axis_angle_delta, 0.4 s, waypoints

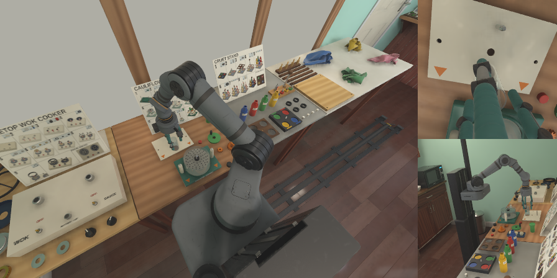R 536 38 76, 0 0 -100, 84 -54 0, 66. Base. Head -31 55. Camera 1 132 838, 49 -29 -82, -52 -86 0

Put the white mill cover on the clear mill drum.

rotation: -0.10 0.45 0.89 0.2; gripper: 3.0
base: 0.0 0.0 0.0
head: 0.9 0.2
